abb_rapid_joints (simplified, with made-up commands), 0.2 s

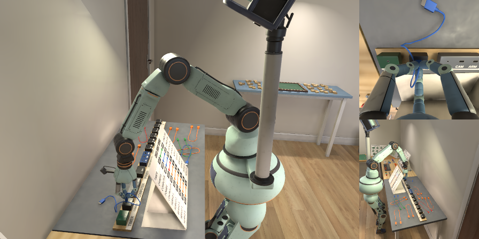R joints -21 46 102 -5 28 146, 464 184 74, 1 -1 -100, -50 -87 0, 3, tips 0 -9 144, 9 4 145, -9 4 145. Torso joints 313. Base. Camera 191 1072 843, 6 -91 -41, -100 -8 4
MoveAbsJ [-21.3,45.6,101.8,-5.0,27.7,145.5], v10, fine, tool0;
g_MoveTo 3.2;
Set_thumb [0.0,-9.1,144.3];
Set_index [8.9,4.4,144.7];
Set_middle [-8.8,4.5,145.3];
Set_torso [312.7];
Set_base [0.0,0.0,0.0];

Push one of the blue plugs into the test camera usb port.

MoveAbsJ [-21.3,46.1,101.6,-5.0,27.7,145.5], v20, fine, tool0;
g_MoveTo 0.0;
Set_thumb [0.0,-5.5,143.6];
Set_index [0.3,0.4,141.3];
Set_middle [-1.3,0.5,140.8];
Set_base [-0.1,0.0,0.0];
